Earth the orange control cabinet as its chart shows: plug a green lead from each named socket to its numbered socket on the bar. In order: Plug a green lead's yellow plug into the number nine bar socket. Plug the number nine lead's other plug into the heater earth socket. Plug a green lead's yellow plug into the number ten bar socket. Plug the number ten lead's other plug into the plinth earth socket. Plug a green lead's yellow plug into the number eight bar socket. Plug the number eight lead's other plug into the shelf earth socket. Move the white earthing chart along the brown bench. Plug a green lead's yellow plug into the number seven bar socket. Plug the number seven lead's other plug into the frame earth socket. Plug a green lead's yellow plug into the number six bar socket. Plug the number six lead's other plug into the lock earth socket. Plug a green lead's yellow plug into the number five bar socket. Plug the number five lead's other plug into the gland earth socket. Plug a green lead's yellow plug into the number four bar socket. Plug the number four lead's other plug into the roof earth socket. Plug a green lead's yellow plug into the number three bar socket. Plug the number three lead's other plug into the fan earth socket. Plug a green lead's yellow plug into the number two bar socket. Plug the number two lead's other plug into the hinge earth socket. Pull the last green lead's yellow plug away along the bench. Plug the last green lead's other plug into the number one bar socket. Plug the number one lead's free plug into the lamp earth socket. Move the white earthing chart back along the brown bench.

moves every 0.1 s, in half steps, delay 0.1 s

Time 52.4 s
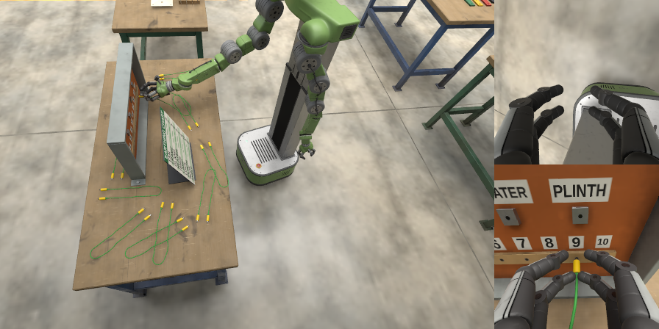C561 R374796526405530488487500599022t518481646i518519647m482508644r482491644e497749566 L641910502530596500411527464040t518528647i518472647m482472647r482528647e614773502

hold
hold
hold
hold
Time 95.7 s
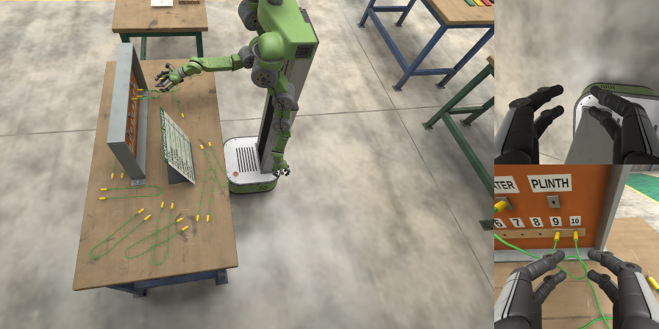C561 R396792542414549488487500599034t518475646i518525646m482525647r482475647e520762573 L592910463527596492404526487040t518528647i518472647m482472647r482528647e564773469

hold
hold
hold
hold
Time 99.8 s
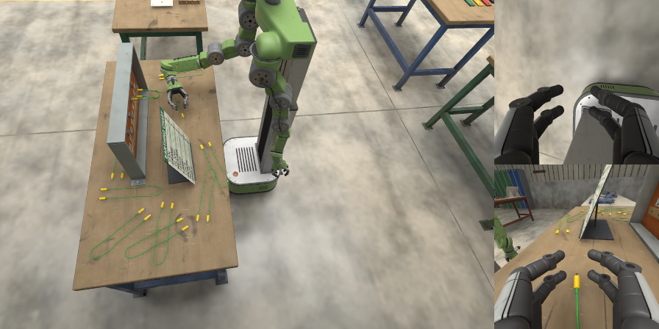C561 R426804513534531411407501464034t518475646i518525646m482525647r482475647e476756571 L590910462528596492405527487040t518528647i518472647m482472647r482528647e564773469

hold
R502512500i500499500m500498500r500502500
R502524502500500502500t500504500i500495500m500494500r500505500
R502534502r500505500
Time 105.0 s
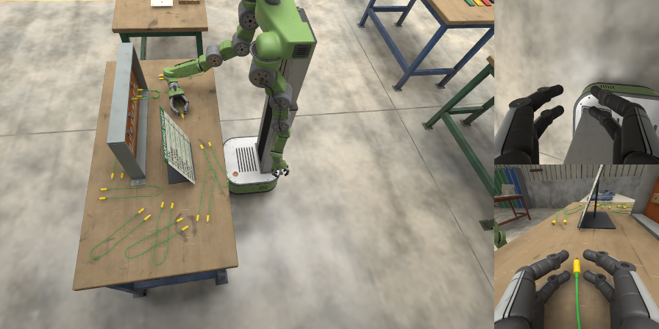C561 R426816512532531410406500466021t518481646i518519647m482518646r482482646e474760570 L590910462528596492405527487040t518528647i518472647m482472647r482528647e564773469

hold
Rm500491500r500509500
Rm500483493r500516493
Rm500485493r500515493
Rm500490495r500510495
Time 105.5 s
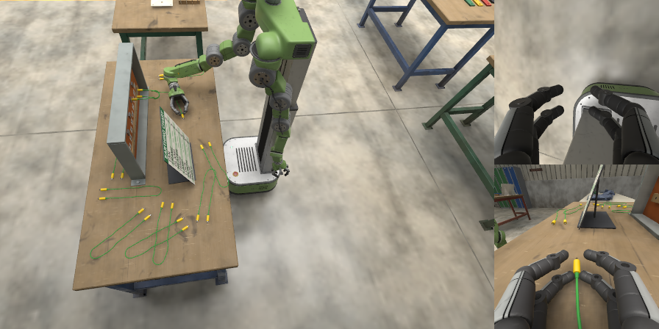C561 R426816512532531410406500466022t518481646i518519647m482509643r482491643e474760570 L590910462528596492405527487040t518528647i518472647m482472647r482528647e564773469

Rm500493497r500507497
hold
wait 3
R500490500
R500478500
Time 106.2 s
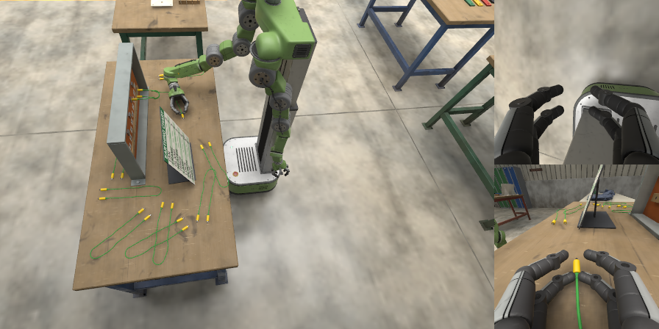C561 R426815512532531410406500466022t518481646i518519647m482509643r482491643e474760570 L590910462528596492405527487040t518528647i518472647m482472647r482528647e564773469

R502464500
R502454500
R502456502
R502466502
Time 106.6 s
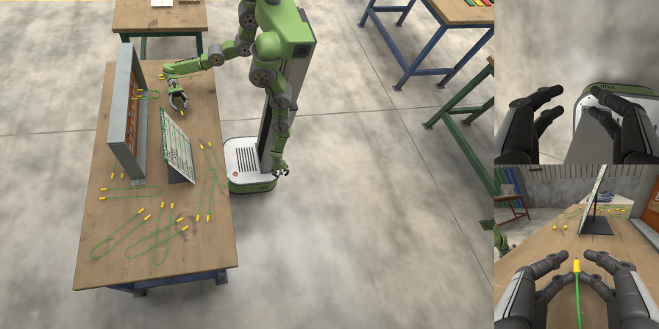C561 R426807512532531410406500467022t518481646i518519647m482509643r482491643e477758571 L590910462528596492405527487040t518528647i518472647m482472647r482528647e564773469

R502480500
hold
hold
hold
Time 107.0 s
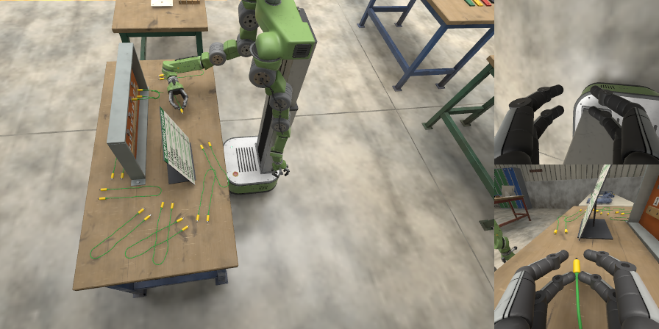C561 R426805512532531410406500467022t518481646i518519647m482509643r482491643e478757571 L590910462528596492405527487040t518528647i518472647m482472647r482528647e564773469

R494486485504514502500
R486470466508530503500
R482454455512546502500
R476444451514556502500
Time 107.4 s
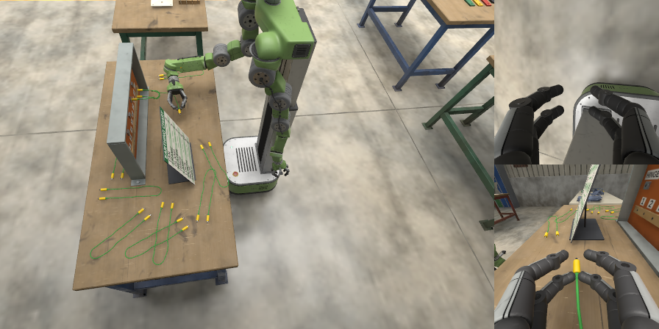C561 R422798504509538408400501491022t518481646i518519647m482509643r482491643e489759570 L590910462528596492405527487040t518528647i518472647m482472647r482528647e564773469

R473438458516562500500
R474436468518562498500
R476436483519564496500
R480440497517564496500
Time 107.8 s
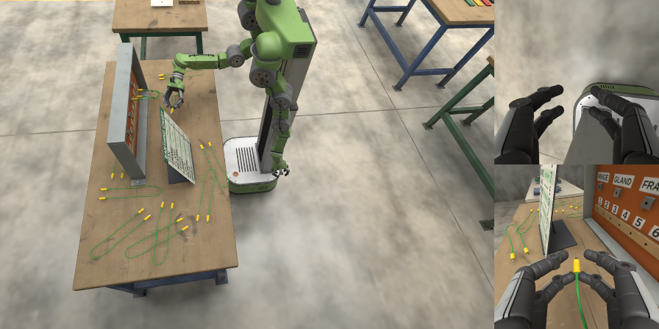C561 R416787499475549417404501529022t518481646i518519647m482509643r482491643e507757569 L590910462528596492405527487040t518528647i518472647m482472647r482528647e564773469

R488446517513564496500e565488512
R492454533508564497500e560498518
R496466550500564502500e563510524 Le496500501
R498478564493564507500e567518529
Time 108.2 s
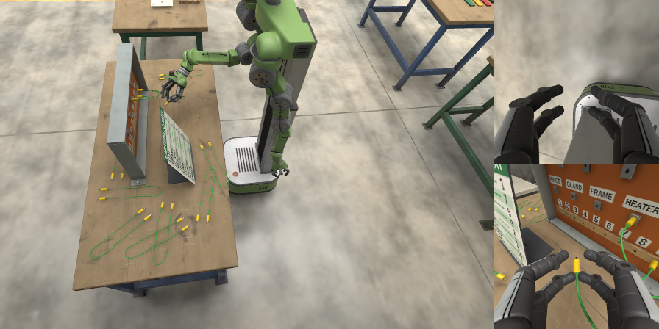C561 R413777506442554439427500569022t518481646i518519647m482509643r482491643e520756573 L590910462528596492405527487040t518528647i518472647m482472647r482528647e564773469

R498488574488564513500e566526533
R500494579488562519500e558538534 Le494500501
R496496574491554521500e542536532
R485498567493548521500e521528521 Le496500499
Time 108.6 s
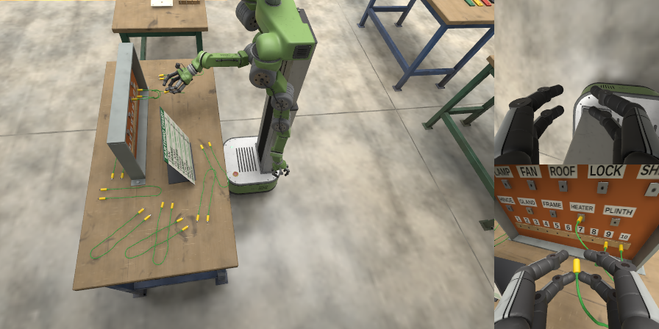C561 R413775522416542466462500593022t518481646i518519647m482509643r482491643e532762579 L590910462528596492405527487040t518528647i518472647m482472647r482528647e564773469

R453502552493542519500
R419502536496534518500
R397502515499522510500
R393502500499512504500
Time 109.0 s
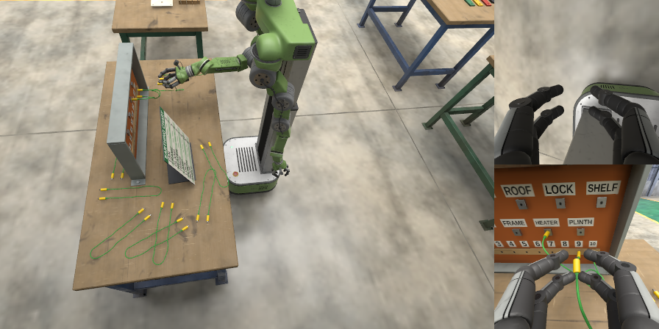C561 R395774530406530486486501599022t518481646i518519647m482509643r482491643e524767575 L590910462528596492405527487040t518528647i518472647m482472647r482528647e564773469

R412502495
R438502494
R468502498
hold
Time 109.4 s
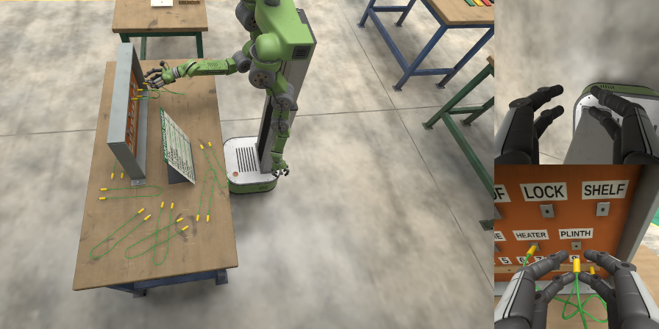C561 R384774529406530487487501599022t518481646i518519647m482509643r482491643e512767569 L590910462528596492405527487040t518528647i518472647m482472647r482528647e564773469

R500500502
hold
R496500499502500498500
R482504498504500488500
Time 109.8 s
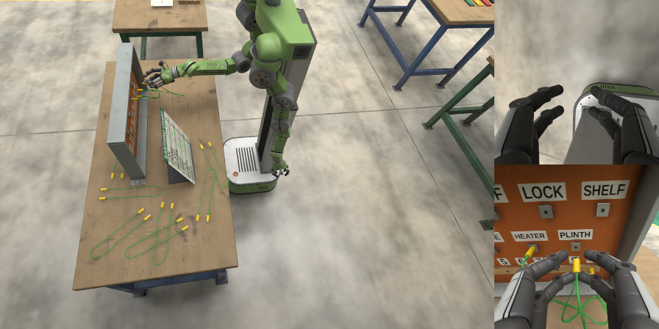C561 R384774529406531488487500599022t518481646i518519647m482509643r482491643e512767569 L590910462528596492405527487040t518528647i518472647m482472647r482528647e564773469

R468504496503500478500
R463502493502500482500
R462500495
R470500498
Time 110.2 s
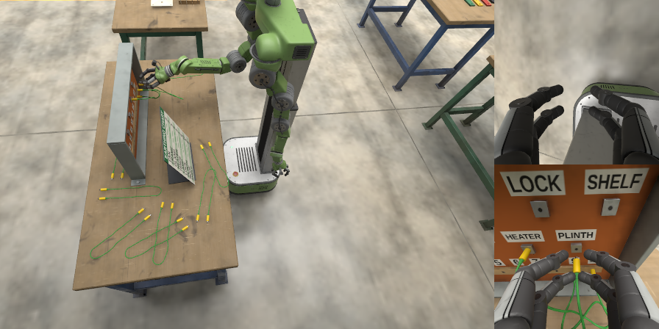C561 R377775528409541488487499599022t518481646i518519647m482509643r482491643e503764565 L590910462528596492405527487040t518528647i518472647m482472647r482528647e564773469

R478498499
R484500498
R488498498
R494498499
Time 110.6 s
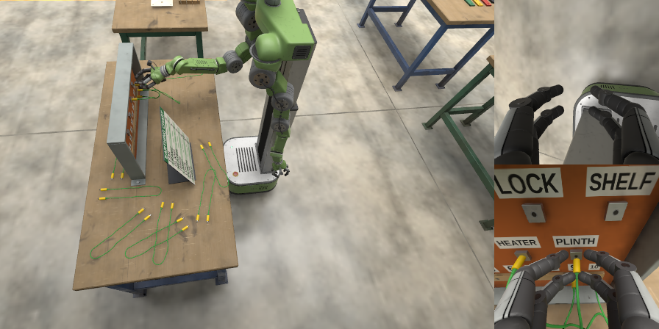C561 R373775527409541488487500599022t518481646i518519647m482509643r482491643e499764564 L590910462528596492405527487040t518528647i518472647m482472647r482528647e564773469

hold
hold
R492500501
R484500500
